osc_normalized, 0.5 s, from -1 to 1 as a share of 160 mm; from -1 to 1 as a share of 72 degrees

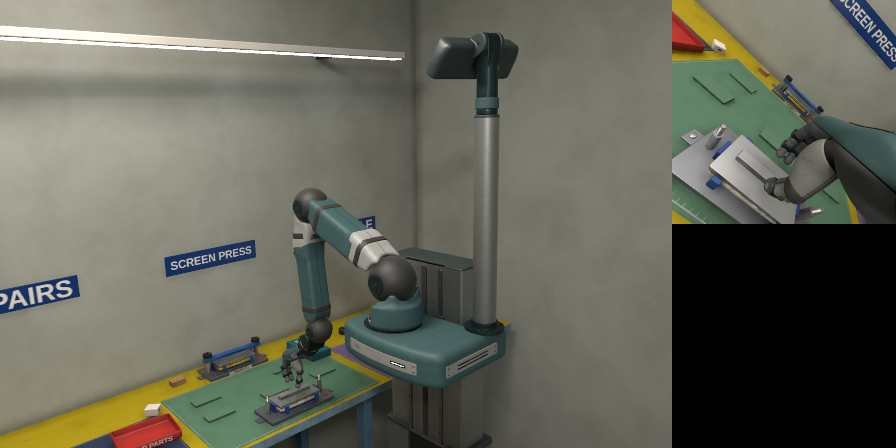R 69 -426 85, 0 -6 -100, -2 -100 6, 32, tips 15 23 124, 21 71 126, 4 71 125. Base. Camera 939 866 871, -62 -76 -19, -77 64 -4

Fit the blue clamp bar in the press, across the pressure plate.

[0.088, 0.140, 0.254, -0.224, 0.001, 0.026, 0.13, 0.000, 0.000, 0.000, 0.000, 0.000, 0.000, 0.000, 0.000, 0.000, 0.000, 0.000, 0.000]
